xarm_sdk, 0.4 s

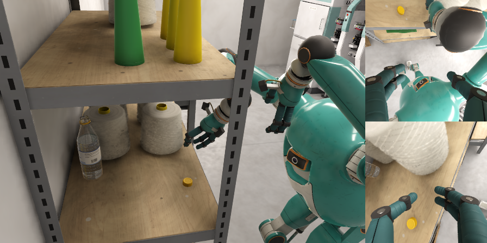R 531 -47 80, 48 -31 -82, -84 -41 -34, 33, tips 0 -26 144, 12 24 146, -12 24 146. L 348 97 255, 2 -49 -87, -19 -86 48, 83, tips 0 51 145, 12 -50 147, -12 -50 147. Camera 745 740 615, -19 -85 -48, -98 20 3
right.set_servo_cartesian([530.5, -47.0, 80.3, -157.2, -27.4, -75.0])
right.set_gripper_position(224)
right.move_thumb(0.0, -26.0, 144.3)
right.move_index(11.5, 24.3, 145.6)
right.move_middle(-11.5, 24.4, 145.6)
left.set_servo_cartesian([348.1, 96.8, 254.8, 151.4, -6.4, -8.7])
left.set_gripper_position(561)
left.move_thumb(0.0, 50.7, 145.4)
left.move_index(11.5, -49.7, 147.0)
left.move_middle(-11.5, -49.7, 147.0)

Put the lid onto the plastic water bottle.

right.set_servo_cartesian([547.1, -22.2, 57.9, -161.4, -42.7, -49.4])
right.set_gripper_position(310)
right.move_thumb(0.0, -32.1, 145.6)
right.move_index(11.5, 30.7, 146.3)
right.move_middle(-11.5, 30.7, 146.3)
left.set_servo_cartesian([358.6, 88.8, 247.3, 145.4, -10.3, -9.9])
left.set_gripper_position(565)
left.move_thumb(0.0, 51.0, 145.4)
left.move_index(11.5, -50.1, 146.9)
left.move_middle(-11.5, -50.1, 146.9)
